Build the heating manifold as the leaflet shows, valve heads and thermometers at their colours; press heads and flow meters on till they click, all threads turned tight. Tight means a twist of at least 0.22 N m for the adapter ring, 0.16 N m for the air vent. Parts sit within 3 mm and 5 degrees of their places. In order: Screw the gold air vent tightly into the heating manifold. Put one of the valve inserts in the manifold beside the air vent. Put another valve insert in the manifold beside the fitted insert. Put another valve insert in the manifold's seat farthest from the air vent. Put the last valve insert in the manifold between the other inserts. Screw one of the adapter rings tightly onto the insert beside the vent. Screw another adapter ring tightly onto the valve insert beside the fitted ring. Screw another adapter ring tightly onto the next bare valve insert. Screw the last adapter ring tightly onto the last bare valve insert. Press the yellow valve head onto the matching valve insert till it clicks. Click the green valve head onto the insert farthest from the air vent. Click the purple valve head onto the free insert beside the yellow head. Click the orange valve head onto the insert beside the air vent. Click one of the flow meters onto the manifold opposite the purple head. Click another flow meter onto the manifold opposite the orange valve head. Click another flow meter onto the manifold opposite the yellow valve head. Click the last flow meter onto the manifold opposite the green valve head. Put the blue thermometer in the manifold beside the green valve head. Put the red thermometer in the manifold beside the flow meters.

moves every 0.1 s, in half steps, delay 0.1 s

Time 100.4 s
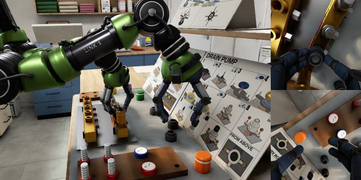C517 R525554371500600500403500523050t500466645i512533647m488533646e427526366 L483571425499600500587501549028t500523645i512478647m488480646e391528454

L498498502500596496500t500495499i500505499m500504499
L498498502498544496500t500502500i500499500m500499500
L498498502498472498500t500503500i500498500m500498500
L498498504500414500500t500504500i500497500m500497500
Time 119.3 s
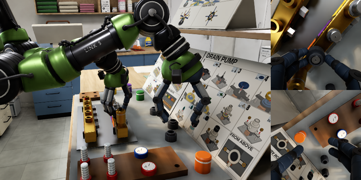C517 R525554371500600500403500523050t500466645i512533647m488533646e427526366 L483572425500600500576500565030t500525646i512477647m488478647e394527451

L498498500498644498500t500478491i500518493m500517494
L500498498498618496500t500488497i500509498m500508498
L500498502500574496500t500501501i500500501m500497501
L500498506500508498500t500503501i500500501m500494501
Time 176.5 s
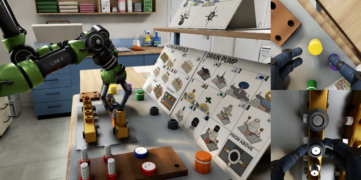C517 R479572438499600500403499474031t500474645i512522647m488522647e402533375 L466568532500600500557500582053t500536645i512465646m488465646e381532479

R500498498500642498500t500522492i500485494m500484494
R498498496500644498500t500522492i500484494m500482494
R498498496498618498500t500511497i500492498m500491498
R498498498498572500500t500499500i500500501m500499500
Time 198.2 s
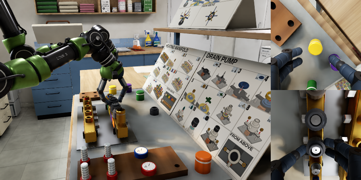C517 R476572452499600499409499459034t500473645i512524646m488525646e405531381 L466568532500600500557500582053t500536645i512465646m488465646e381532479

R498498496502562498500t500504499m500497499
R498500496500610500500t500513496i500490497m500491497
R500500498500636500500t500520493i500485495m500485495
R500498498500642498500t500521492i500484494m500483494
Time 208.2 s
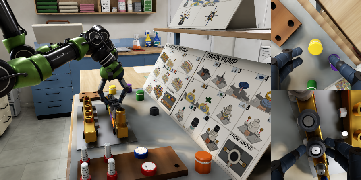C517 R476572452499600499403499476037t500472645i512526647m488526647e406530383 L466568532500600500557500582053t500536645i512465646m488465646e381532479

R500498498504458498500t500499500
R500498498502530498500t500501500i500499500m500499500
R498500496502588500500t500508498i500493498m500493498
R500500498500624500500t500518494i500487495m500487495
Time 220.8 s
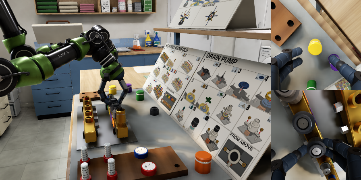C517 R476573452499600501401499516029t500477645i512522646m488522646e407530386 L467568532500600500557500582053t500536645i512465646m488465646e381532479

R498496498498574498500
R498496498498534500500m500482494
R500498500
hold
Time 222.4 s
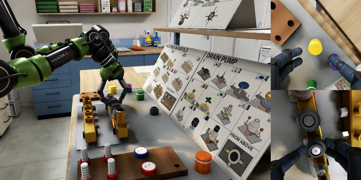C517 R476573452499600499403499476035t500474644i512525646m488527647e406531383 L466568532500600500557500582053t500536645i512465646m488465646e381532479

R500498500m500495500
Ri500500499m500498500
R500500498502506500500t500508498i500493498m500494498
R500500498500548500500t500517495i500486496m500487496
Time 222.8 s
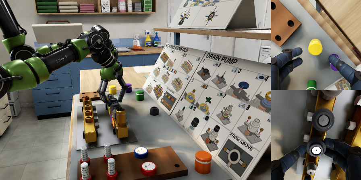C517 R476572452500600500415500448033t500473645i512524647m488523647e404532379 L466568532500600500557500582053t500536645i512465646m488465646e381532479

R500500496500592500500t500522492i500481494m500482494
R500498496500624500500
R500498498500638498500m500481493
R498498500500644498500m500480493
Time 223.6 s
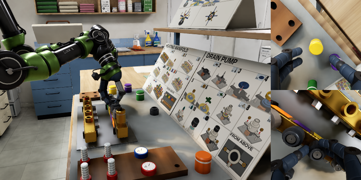C517 R475573450499600500419499559023t500479643i512513644m488525647e410527391 L466568531500600500557500582053t500536645i512465646m488465646e381532479

R509498511
Rt500517494i500491496m500477493
hold
Rt500509497i500495498m500488497
R509496511502502498500t500499500i500500501m500499500
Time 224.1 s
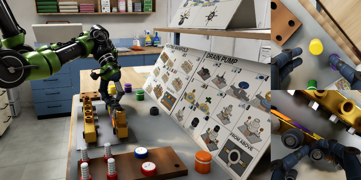C517 R475573450500600499422500563024t500479643i512513645m488527647e411527392 L466568531500600500557500582053t500536645i512465646m488465646e381532479

R509498511502500498500t500498500i500502500m500501500
R509498511502498498500t500497500i500503500m500502500
R509484513t500497500i500504500m500503500
R507458513
R519432516502494498500t500492501i500515501m500507499
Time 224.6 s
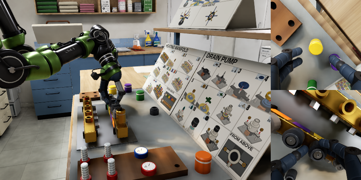C517 R475571450499600499421500561031t500476643i512518646m488530647e411527393 L466568531500600500557500582053t500536645i512465646m488465646e381532479

R541418519502482498500i500518500m500504499
R563442515500470500500t500493502i500515501
R589480517500462500500i500507501
R607514519500456500500t500497501i500501501m500499500
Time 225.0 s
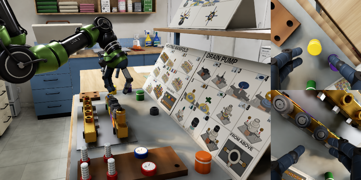C517 R483561454500600500415500552048t500468645i512533646m488534647e415524396 L467568532500600500557500582053t500536645i512465646m488465646e381532479

R617532522500454498500
R618538526502454498500
R618538526502454498500
R607536523502458498500
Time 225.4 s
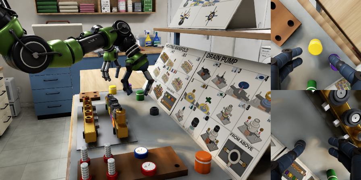C517 R502566458499600500404500528050t500466645i512533647m488533647e424519400 L467568532500600500557500582053t500536645i512465646m488465646e381532479

R587528517502466498500
R557518511502476498500
R530508504
hold
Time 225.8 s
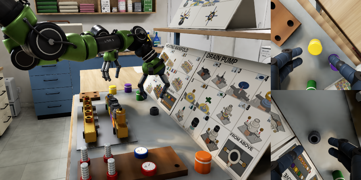C517 R517571461499600500400499509050t500466645i512533647m488533647e435511404 L467568532500600500557500582053t500536645i512465646m488465646e381532479

R500500498
hold
hold
R498522498
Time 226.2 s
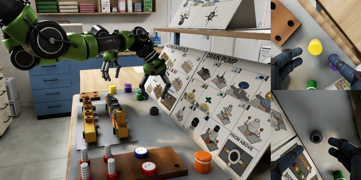C517 R517571461500600500400500508050t500466645i512533647m488533647e436510404 L466568532500600500557500582053t500536645i512465646m488465646e381532479

R498544496
R498564496
R500566496t500504500i500496500m500496500
R500560498t500505500i500495500m500495500
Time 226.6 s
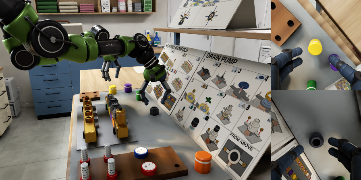C517 R517579461500600500400500508050t500466645i512533647m488533647e436509405 L466568532500600500557500582053t500536645i512465646m488465646e381532479

R498546498t500505500i500495500m500495500
R498526498t500505500i500495500m500495500
R496510498t500505500i500495500m500495500
Rt500505500i500495500m500495500
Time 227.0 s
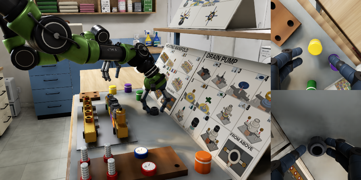C517 R518586461500600500400500508036t500473645i512526647m488526647e438507407 L467568532500600500557500582053t500536645i512465646m488465646e381532479

Rt500505500i500495500m500495500
Rt500499500i500495500m500495500
Rt500503499i500498499m500498499
Rt500508497i500495498m500496498
Rt500513496i500493498m500493498
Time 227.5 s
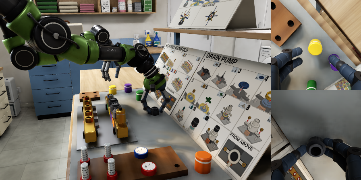C517 R517586461500600500400500508032t500474645i512523647m488523647e438507406 L466568532500600500557500582053t500536645i512465646m488465646e381532479

Rt500513496i500491497
Rt500511497m500492498
R498496496m500491497
hold
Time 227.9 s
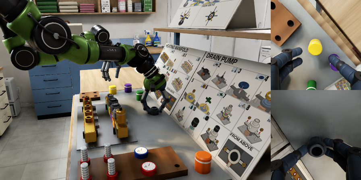C517 R517586461500600500400500508029t500477645i512523646m488523646e438507406 L466568532500600500557500582053t500536645i512465646m488465646e381532479

hold
hold
R496474498500496500500
R490450497500492500500
R466436501500480500500
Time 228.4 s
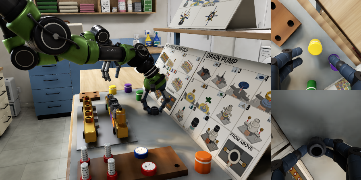C517 R517586461500600500400500508029t500477645i512523646m488523646e437508406 L466568532500600500557500582053t500536645i512465646m488465646e381532479

R438438503500468502500
R413444505500460502500
R403448506500456502500
R399454506500456502500
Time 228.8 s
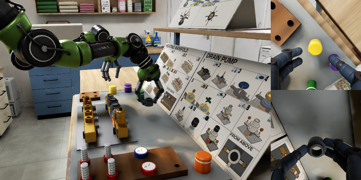C517 R507574462500600500401500490029t500477645i512523646m488523646e426518399 L466568532500600500557500582053t500536645i512465646m488465646e381532479

R399456506500456504500
R399458508498456504500
R399456508498456504500
R399456508498456504500
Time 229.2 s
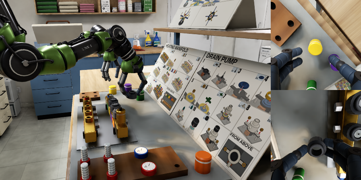C517 R493568463499600500405499468029t500477645i512523646m488523646e419523394 L466568532500600500557500582053t500536645i512465646m488465646e381532479

R403458506500458504500
R421474506500466502500
R442492503500474502500
R468502501
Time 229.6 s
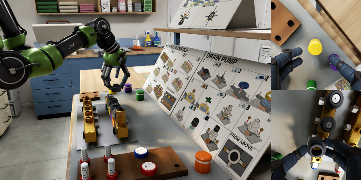C517 R476561465498600498417498444029t500477645i512523646m488523646e410528390 L466568532500600500557500582053t500536645i512465646m488465646e381532479

hold
hold
R498500498
hold
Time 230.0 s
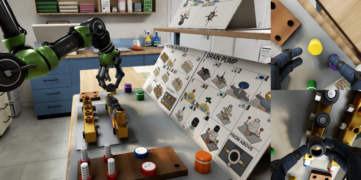C517 R473562465498600498420497441029t500477645i512523646m488523646e410528389 L467568532500600500557500582053t500536645i512465646m488465646e381532479

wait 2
R496510498502500496500
R496522500502500494500
R496530500
R498530498502500496500
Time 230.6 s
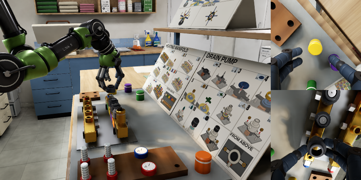C517 R473563465499600499419498441029t500477645i512523646m488523646e409528389 L466568532500600500557500582053t500536645i512465646m488465646e381532479

R498530498
R498530496
R498528498
R498524498500504500500
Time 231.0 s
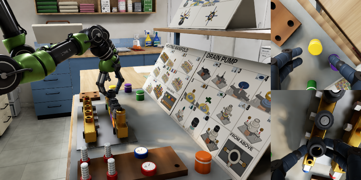C517 R473569465500600499419500441029t500477645i512523646m488523646e407529387 L466568532500600500557500582053t500536645i512465646m488465646e381532479

R498516498500534500500
R498508498500568500500
R498502496500594500500
R498502496502604500500
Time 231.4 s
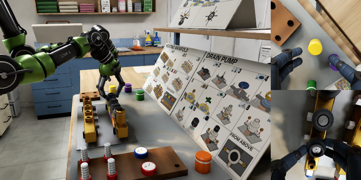C517 R473572465500600499408499460029t500476645i512523646m488522646e408528389 L466568532500600500557500582053t500536645i512465646m488465646e381532479

R498502496500608498500
R498502496500610500500
R498502496498610500500
R498500496500604500500
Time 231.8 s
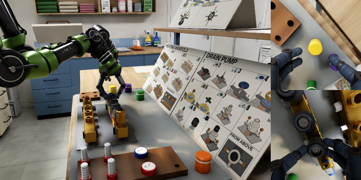C517 R473572465500600500401500513029t500476645i512523646m488522646e409526395 L466568532500600500557500582053t500536645i512465646m488465646e381532479

R498500496498574500500
hold
hold
hold
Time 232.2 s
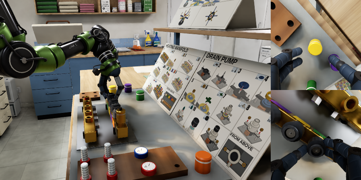C517 R473572465500600500418500557029t500476645i512523646m488522646e413522401 L466568532500600500557500582053t500536645i512465646m488465646e381532479

hold
R498498496t500508498i500494499m500494499
R498496496500498500500t500503500i500498500m500498500
Rt500499500i500501500m500501500
R496496496500490500500t500498500i500502500m500502500
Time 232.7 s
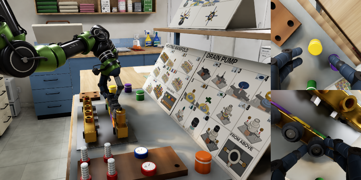C517 R473572465500600500418500557031t500476645i512524647m488523646e413522402 L466568532500600500557500582053t500536645i512465646m488465646e381532479

R496498496500452500500t500498500
R498498498500408500500i500501500
R498498498502376500500t500499500
R500498500502362498500
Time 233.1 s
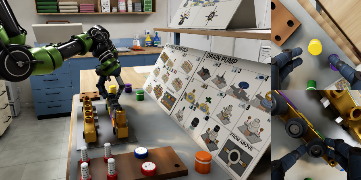C517 R473572465499600499402499519035t500473645i512525647m488525646e410525396 L466568532500600500557500582053t500536645i512465646m488465646e381532479

R500498500502360498500
R500498500502366498500i500496500m500496500
R500496500502406498500i500495500
R500496500504458498500i500495500m500496500
